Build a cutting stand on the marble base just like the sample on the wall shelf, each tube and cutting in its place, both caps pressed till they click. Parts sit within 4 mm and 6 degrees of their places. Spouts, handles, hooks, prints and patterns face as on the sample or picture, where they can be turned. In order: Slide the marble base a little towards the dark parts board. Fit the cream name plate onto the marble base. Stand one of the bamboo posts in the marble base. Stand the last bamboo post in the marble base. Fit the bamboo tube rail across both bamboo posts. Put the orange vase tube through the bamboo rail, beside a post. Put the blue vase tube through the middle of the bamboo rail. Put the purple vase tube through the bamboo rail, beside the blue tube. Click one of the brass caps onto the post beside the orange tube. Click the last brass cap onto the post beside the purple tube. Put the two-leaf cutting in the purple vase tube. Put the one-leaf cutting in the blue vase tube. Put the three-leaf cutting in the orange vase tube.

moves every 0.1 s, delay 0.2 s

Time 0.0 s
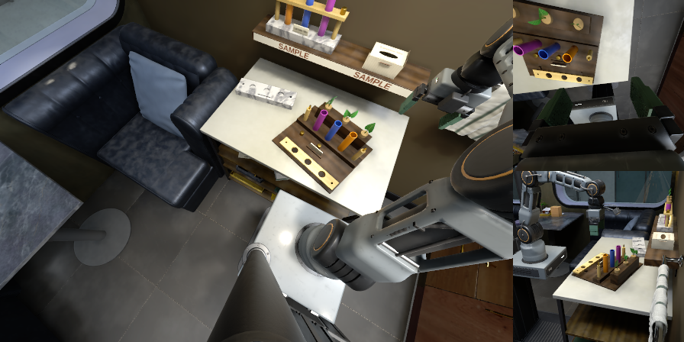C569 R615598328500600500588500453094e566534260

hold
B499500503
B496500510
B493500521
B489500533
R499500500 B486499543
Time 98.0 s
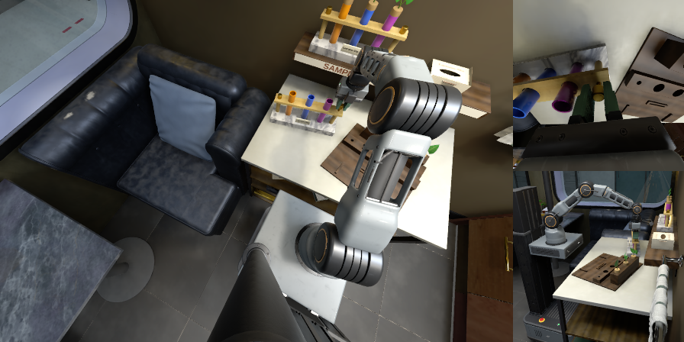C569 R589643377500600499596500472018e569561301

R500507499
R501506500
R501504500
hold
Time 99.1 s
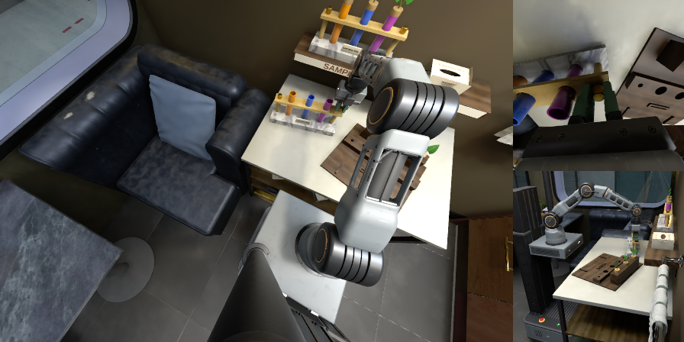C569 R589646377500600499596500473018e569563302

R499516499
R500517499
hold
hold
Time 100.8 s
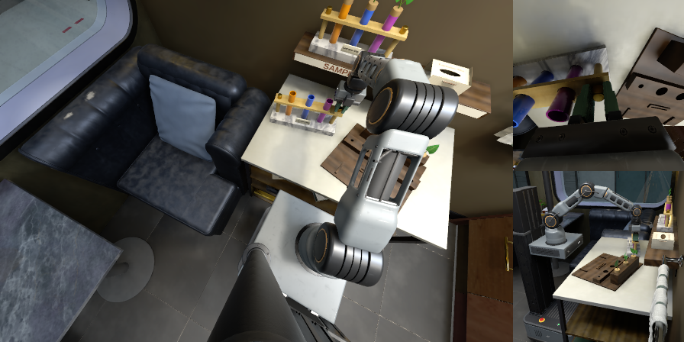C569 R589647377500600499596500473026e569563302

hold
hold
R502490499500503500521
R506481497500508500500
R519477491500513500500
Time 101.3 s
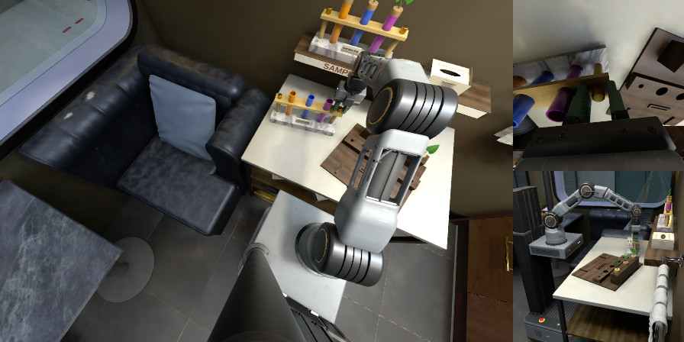C569 R589645377500600499596500471038e569562302

R532479484500516500500
R542481479500515500500
R546483478500513500500
R548485477500512500500
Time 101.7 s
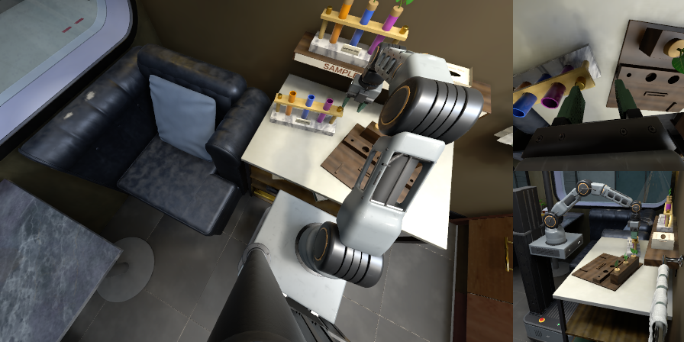C569 R601636371500600500588500452050e573557296

R549486477500511500500
R549488477500512500500
R548490477500513500500
R548493476500514500500
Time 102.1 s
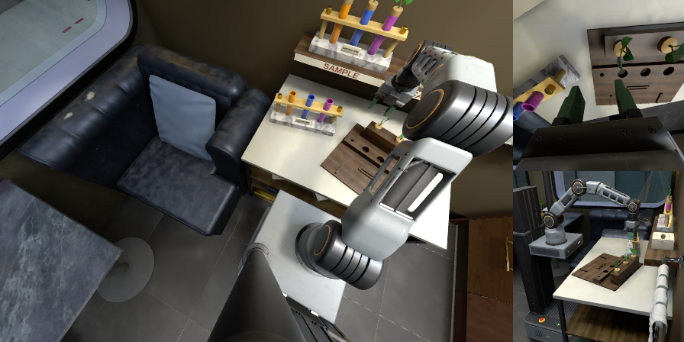C569 R623630361499600500578501437050e582556291

R549497476500516500500
R546506479500518499500
R540515481499518499500
R530526485500518500500
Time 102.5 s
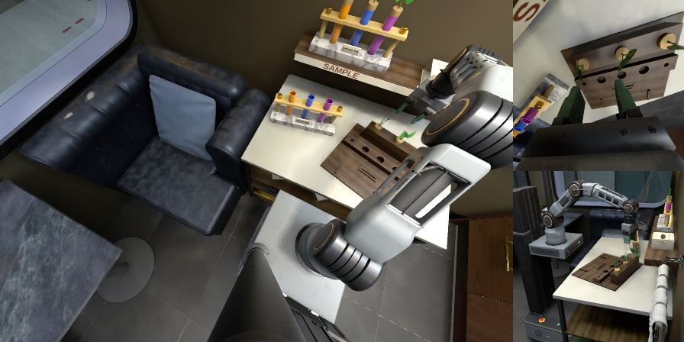C569 R643629351499600500561501420050e591559288

R522534489500518500500
R513535494500516500500
R506530497500512499500
R502518499500506499500
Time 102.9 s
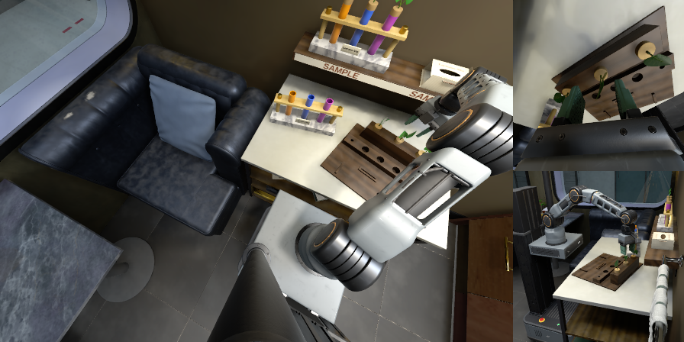C569 R653642346499600500538500408050e598566288

hold
R500500500500500500500
hold
R499502500
R499509500
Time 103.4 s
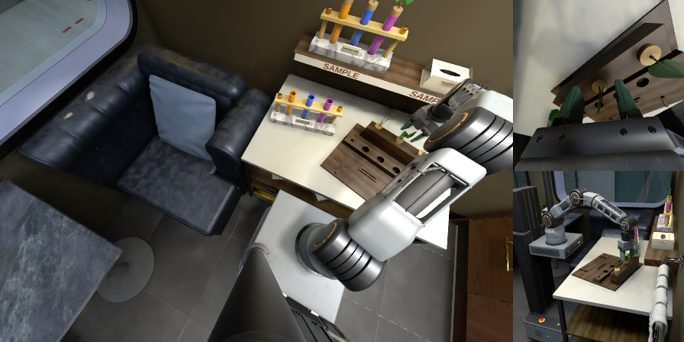C569 R654646346500600500533500406050e599567289

R500518501
R500522501
R500518500
R499510500
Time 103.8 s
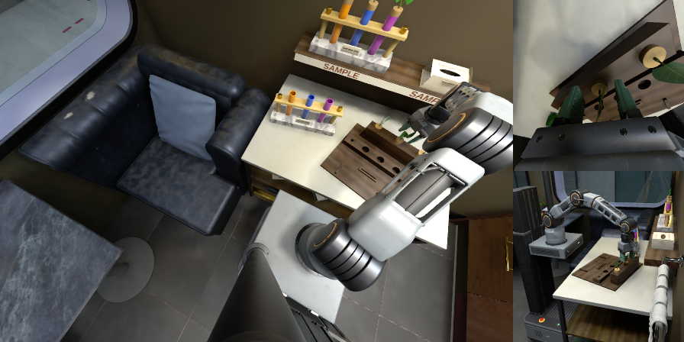C569 R654652346499600500533500406050e600570290

R500503500
R500500500
R500500500500500500477
hold
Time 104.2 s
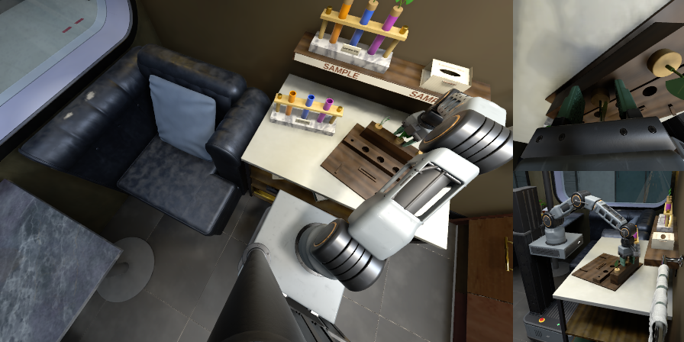C569 R653656346499600500533500406050e600571290

hold
hold
hold
hold
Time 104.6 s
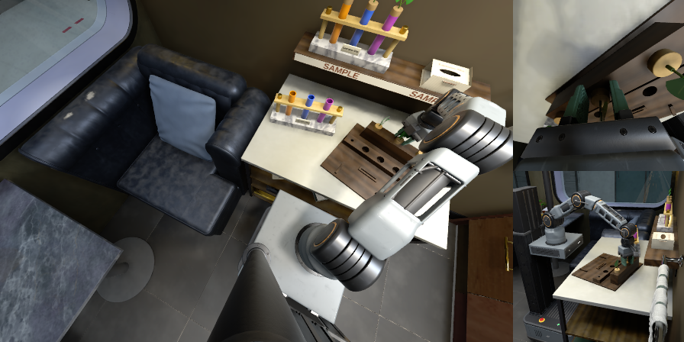C569 R653656346499600500533500406029e600571290

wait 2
R500485500
R499470499
R494461495500502500500
R486461492500503500500
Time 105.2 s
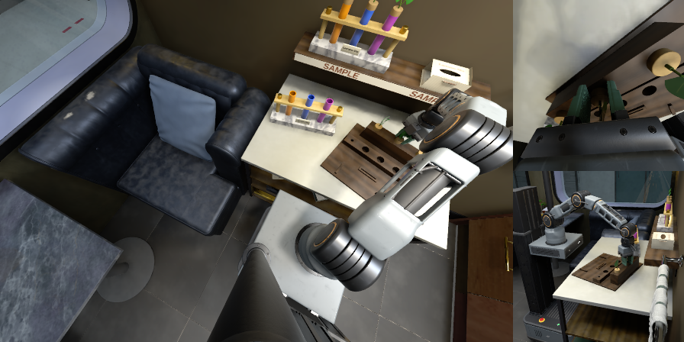C569 R653651346500600500533500406029e599568289

R472466497500504500500
R460474505500505500500
R455480514500505500500
R455483519500504501500
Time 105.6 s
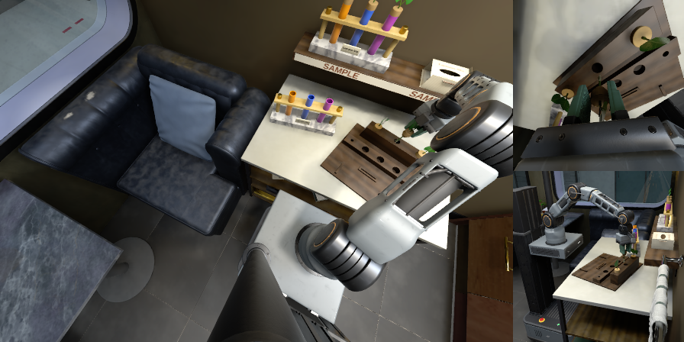C568 R645636345500600500528500404029e590556285

R456485523500503501500
R456486525499503500500
R457487525499503500500
R458487526500504501500
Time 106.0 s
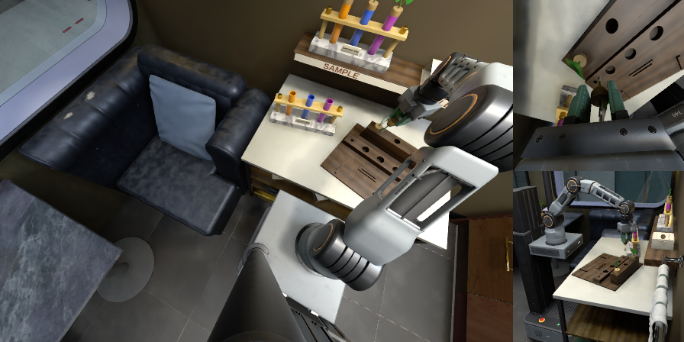C569 R625629353500600500523500403029e581552286

R458487526501504501500
R457487526500503500500
R456488527500503500500
R457489527500503500500
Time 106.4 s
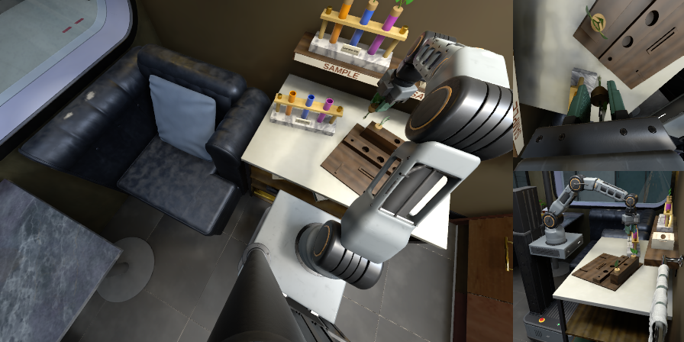C569 R607623364499600500517500402029e573551290

R457491527500503500500
R458494525500504501500
R466501521501504501500
R476506515501504500500
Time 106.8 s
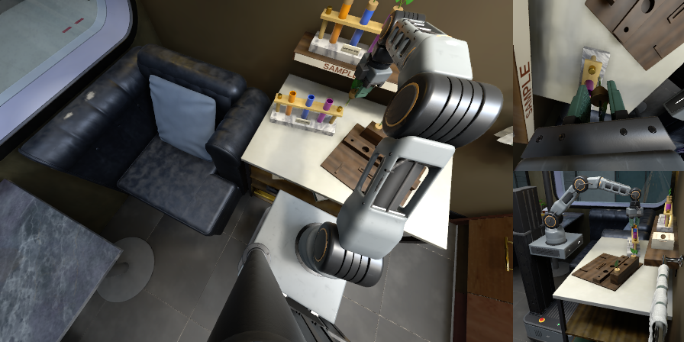C569 R588619376500600499513499401029e566555296

R488505507500503500500
hold
R500500500
hold
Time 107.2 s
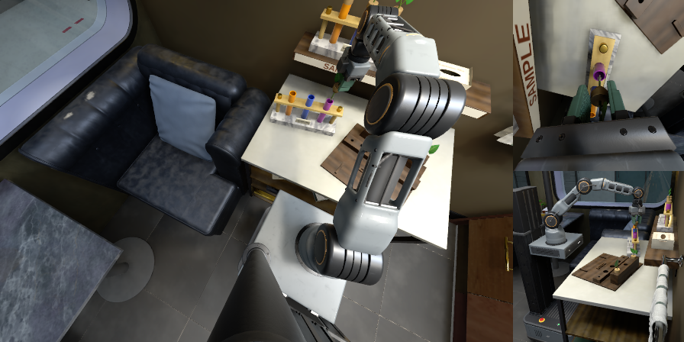C569 R579620381500600499508499400029e564557299

R500503500500500500496
R501515500
R501527499
R501530500
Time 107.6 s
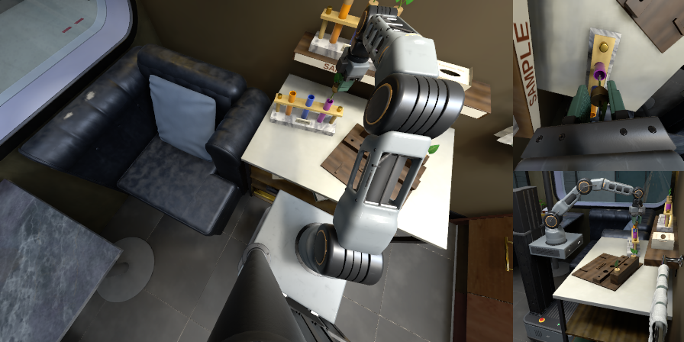C569 R579621381500600500508500400029e564558299

R500526500
R500520500
R500517499
R500515499
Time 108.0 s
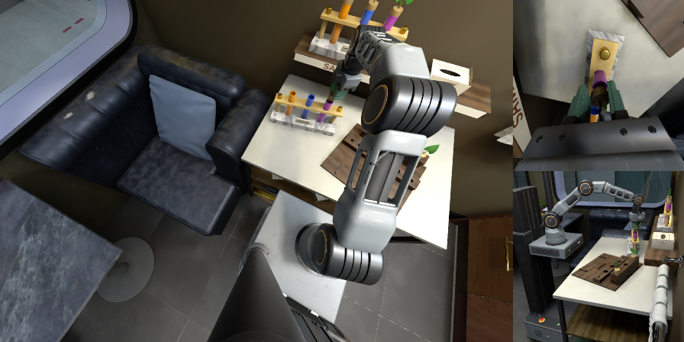C569 R580633381500600499508499400029e564560301

R500515499
R500515500
hold
hold
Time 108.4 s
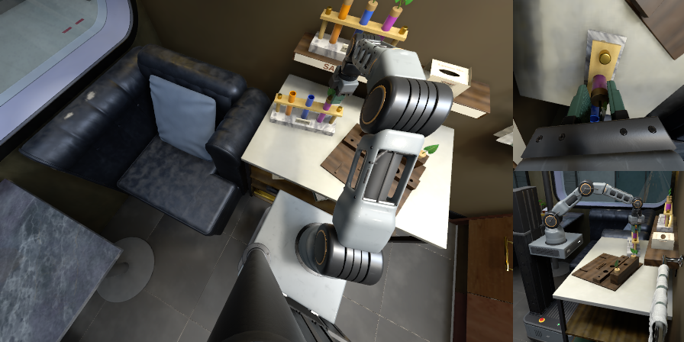C568 R580636381499600500508500400029e565560302

hold
R500507500499500499490
R501502500499500499511
R501500500
hold
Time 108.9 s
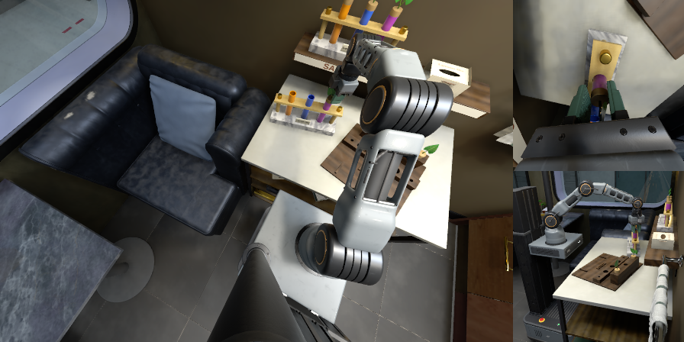C568 R579636381499600500508500400029e564560302

hold
hold
hold
R500485500
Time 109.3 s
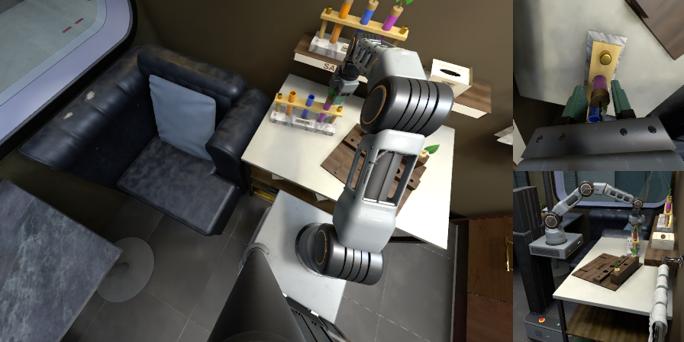C569 R580636381500600500508500400040e564560301

R501470499500501500510
R508461495500503496500
R517462491500506493500
R530473483500508492500
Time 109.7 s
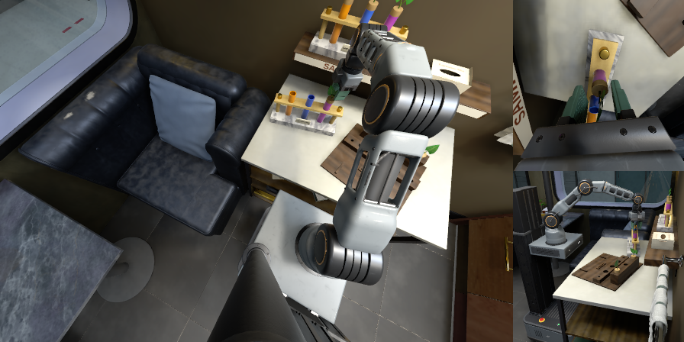C569 R581626380502600500506500400045e564557299

R541487476500507492500
R547497473500506492500
R546502473500505493500
R545505473499505494500
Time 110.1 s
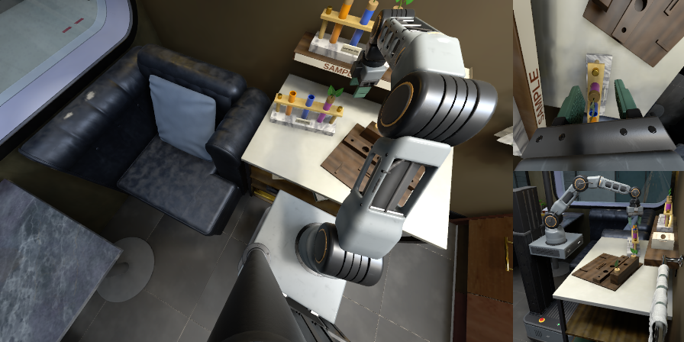C569 R597618371513599499495500400050e567551292

R545506473499505495500
R545507473499505494500
R546508473499505493500
R545508474499506493500
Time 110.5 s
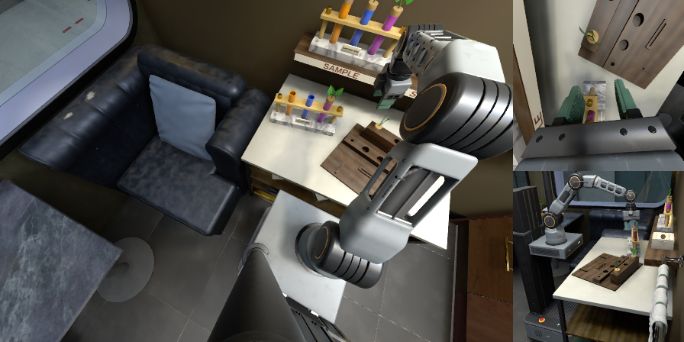C569 R616621359521598497488500401050e572548286

R545507473499506494500
R545507473499506494500
R545507473499505494500
R545510473498505494500
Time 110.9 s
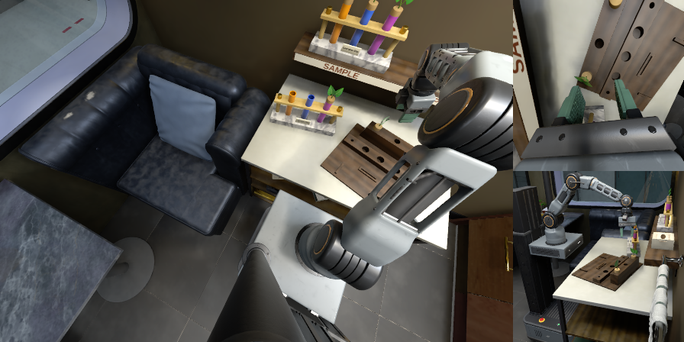C569 R636624348530595494479500402050e579548283

R545512473498505494500
R544515474498506493500
R541519475498506493500
R537527478497507492500
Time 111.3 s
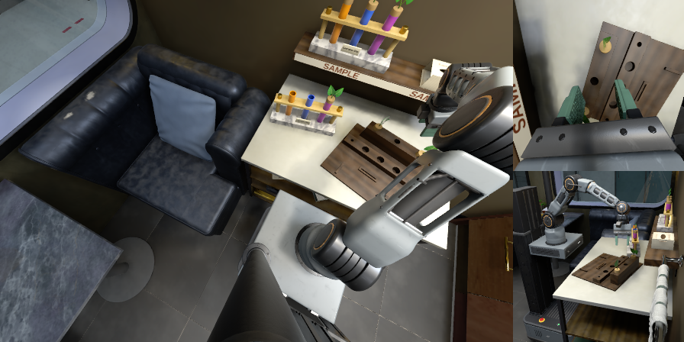C569 R655629337537592489472500404050e586551282

R531532482497507491500
R519533488498506492500
R509528493498505494500
R503516498
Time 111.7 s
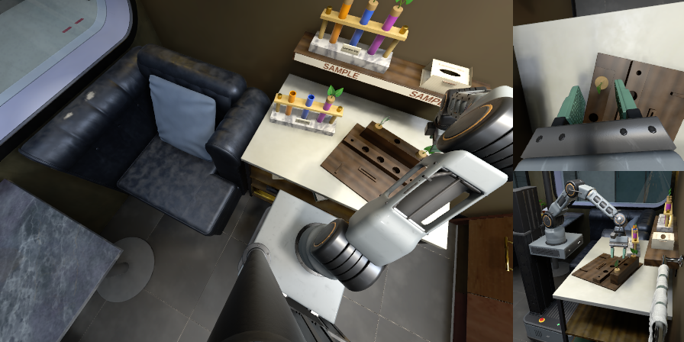C569 R668642328546587481462500407050e593558284

hold
hold
R499500501
hold
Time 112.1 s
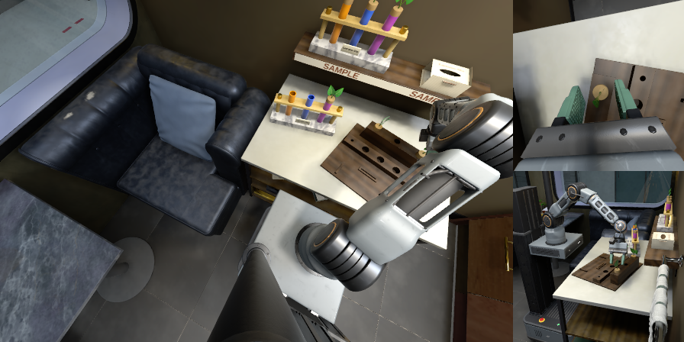C569 R669646328548585479460500408050e595560285

hold
R500509500
R500519500500499500500
R501522500
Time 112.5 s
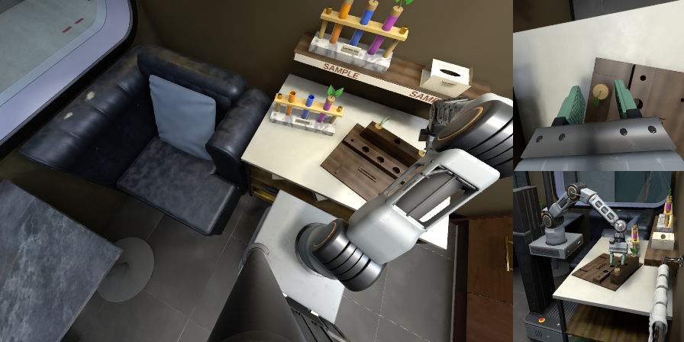C568 R669647328548585479460500408050e595561286

R500518500500499500500
R500510500
hold
hold
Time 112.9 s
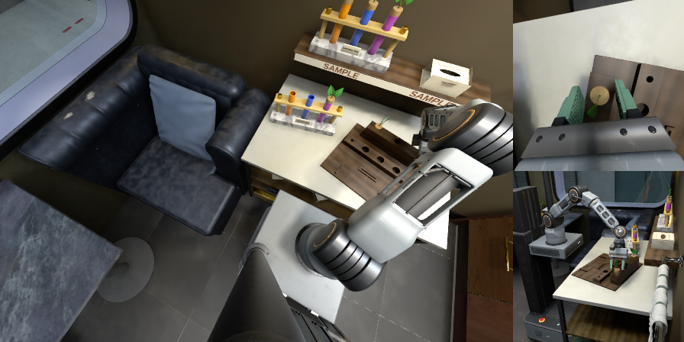C569 R669655328548585480462500408050e597564287

R500500500500500500477
hold
hold
hold
hold
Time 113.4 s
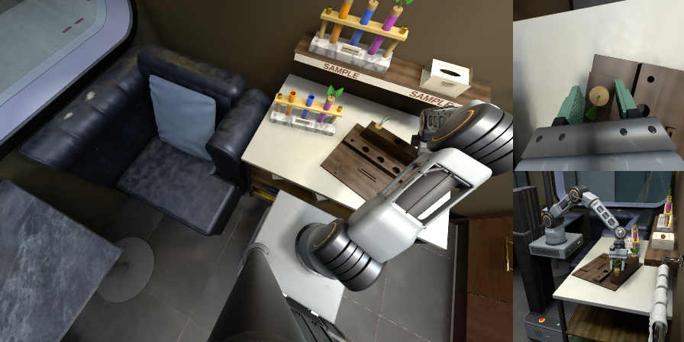C569 R669655328548585480462500408044e597564288

hold
hold
hold
R500484500
R499468500
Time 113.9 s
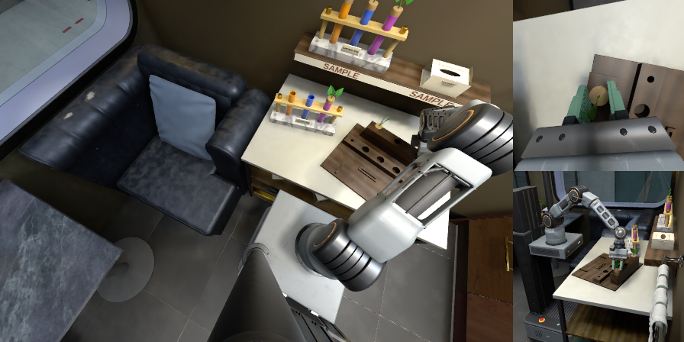C569 R669655328548585480462500408029e597564288

R493459503500497500500
R485460507500494500500
R471468513500492500500
R459478518500492500500
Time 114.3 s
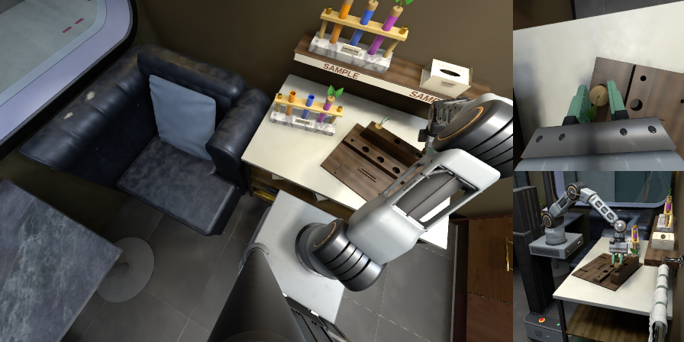C569 R667642329549585481464500407029e591556284

R452485522500493500500
R451488522500494500500
R451489521500495500500
R451490522500495500500
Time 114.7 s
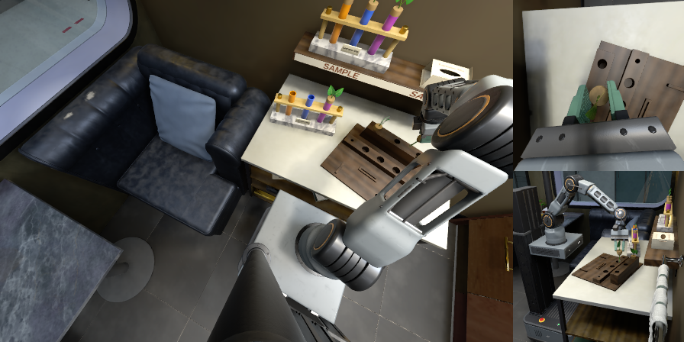C569 R650632337551585487475500403029e580548282

R450491523500494501500
R450492522499493501500
R450491522500492500500
R450491522500493500500
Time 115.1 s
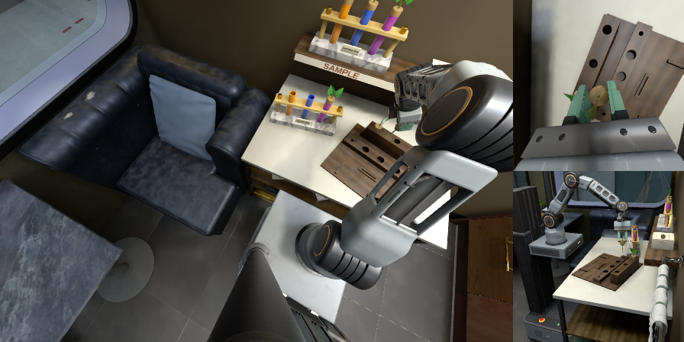C569 R628628346552585491484500401029e570545282

R451491522500493501500
R451491522500493501500
R451490522500493500500
R450491522500493500500
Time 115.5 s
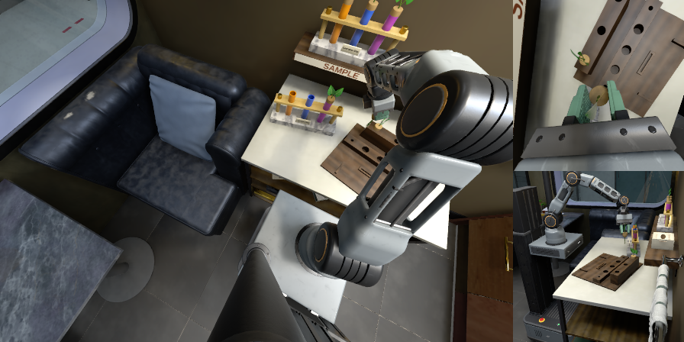C569 R607624355552585497495500400029e562544283

R450491522500493500500
R450491523500493500500
R452492524500494501500
R452494526500494501500
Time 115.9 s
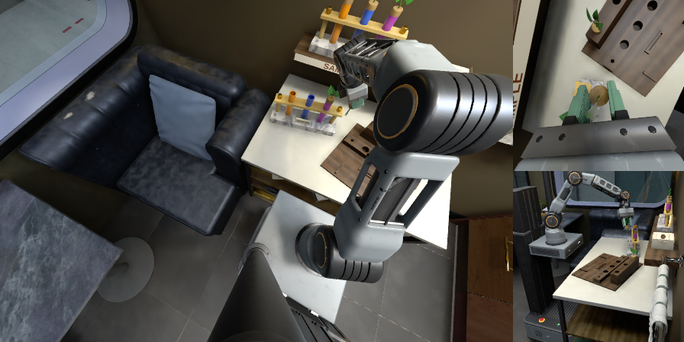C569 R585620365553585503505500400029e554545286

R454496529500493500500
R459499532500491500500
R472505532500490500500
R487509527500491500500
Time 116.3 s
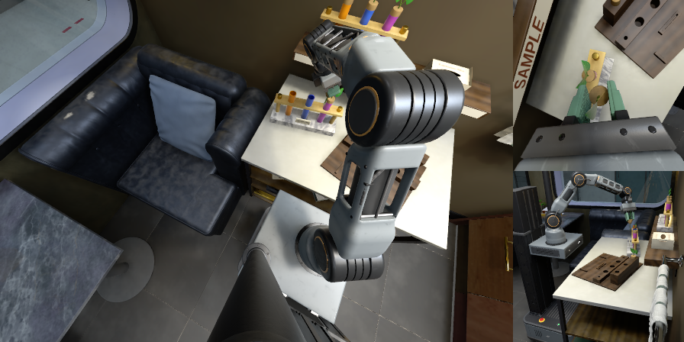C569 R565617377552585508515499401029e546551293

R497507516
hold
hold
hold
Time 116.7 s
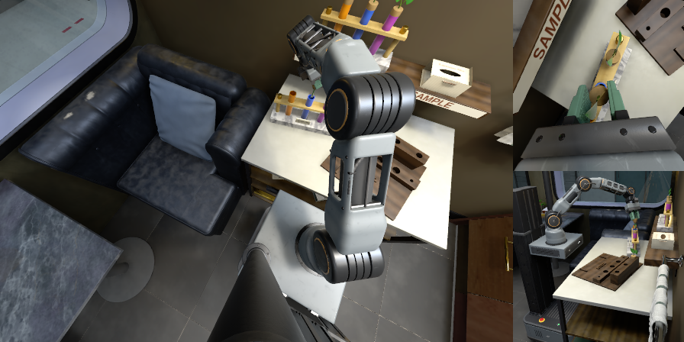C569 R559620386551585512525499403029e545556298

R501500500
hold
R501507500501500500496
R500520501
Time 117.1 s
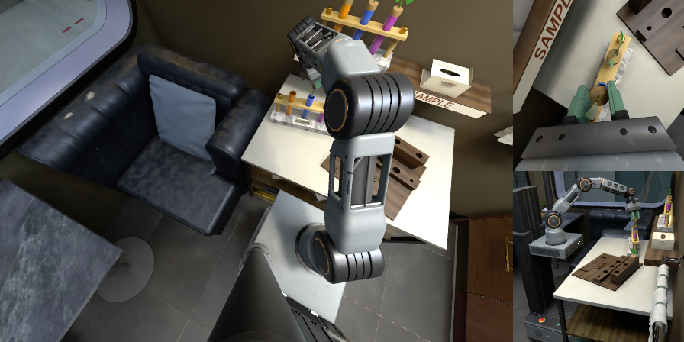C569 R559620386551585512525499403029e545556298

R500529501
R500528501
R501523499
R502518499
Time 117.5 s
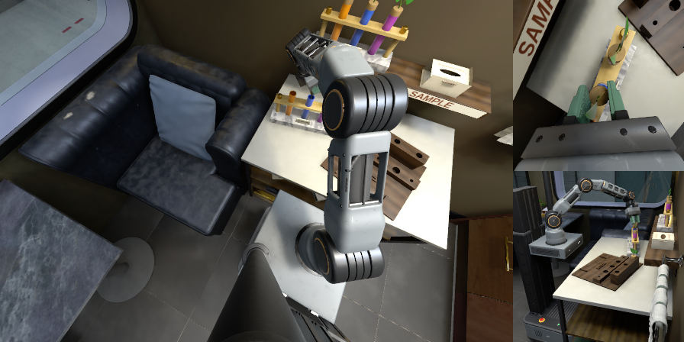C569 R559630386551585513525500403029e545558300

R502514500
R502514500
R501513500
hold
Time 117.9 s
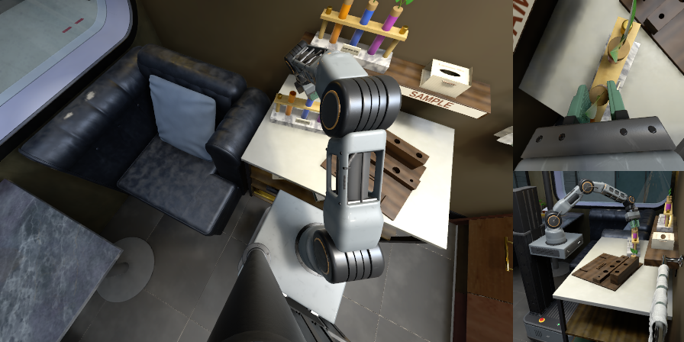C568 R560635386551585513525500403029e545560302

R501513500499500501500
R502513500
hold
R501510500499500501490
R499503500
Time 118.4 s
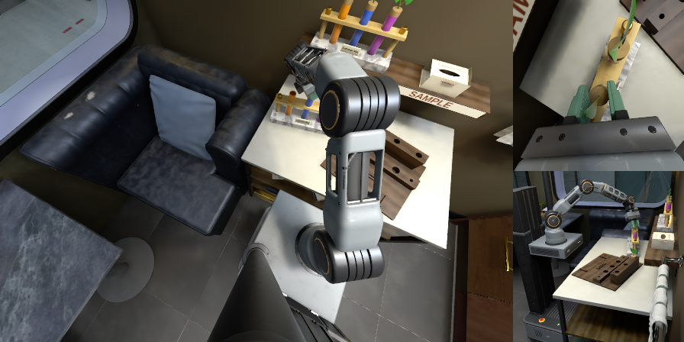C568 R560635387552585514525501403029e545560303

R498500500499500501511
hold
R500500500
hold
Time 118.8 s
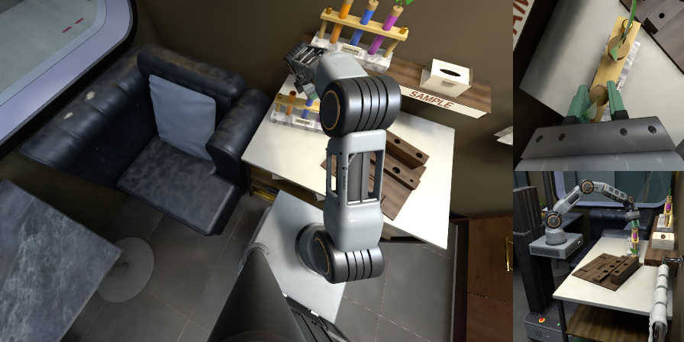C569 R559635386551585513525500403028e544560302

hold
hold
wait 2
R500483500
R500466500499500500510
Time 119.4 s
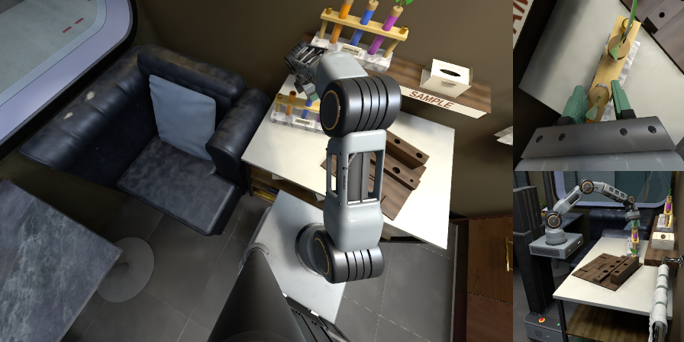C569 R559635386551585513525500403040e544560302

R503453498499499503500
R508450497498499507500
R521456492498499510500
R534468487497499511500
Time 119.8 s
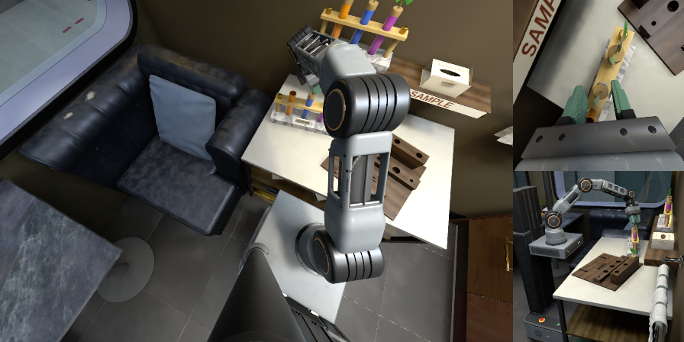C569 R560620386548587513526500403040e547554297

R546484483497499511500
R550500482497499510500
R550512482497500508500
R550517482498500507500
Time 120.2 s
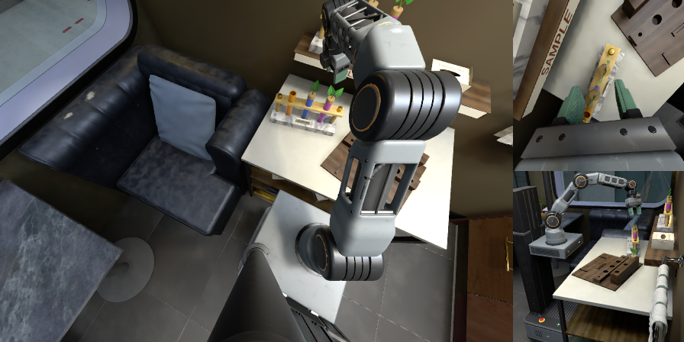C569 R576609380533594510527500404050e556549291

R549520482498499507500
R549521482498499506500
R548522483498500506500
R548523483498500506500
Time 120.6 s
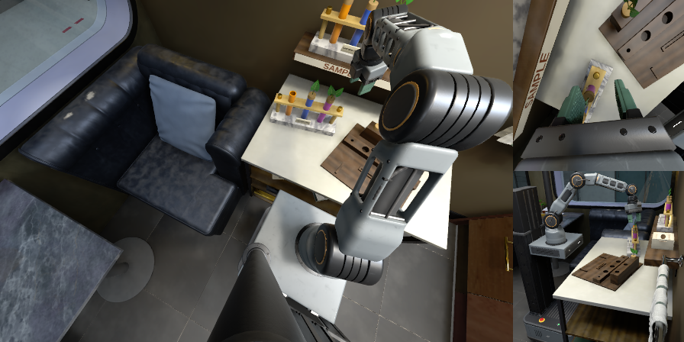C569 R597616372522597507528500404050e566548289

R547526483498499506500
R544530484498499507500
R538537486498500508500
R532542488497500508500
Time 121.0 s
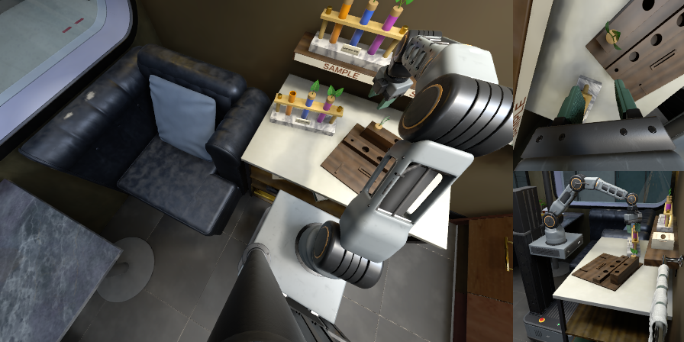C569 R617627365513599504529500404050e577553290

R520539493498499507500
R509532496498499506500
R502518498
R501506499500500501500
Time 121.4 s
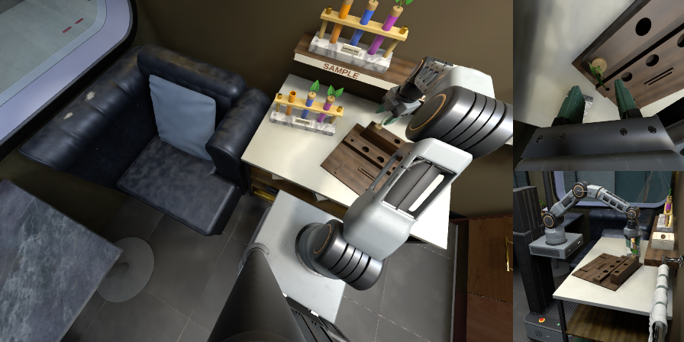C569 R629644361501600501530500405050e586563294

hold
hold
R499510501
R499519500
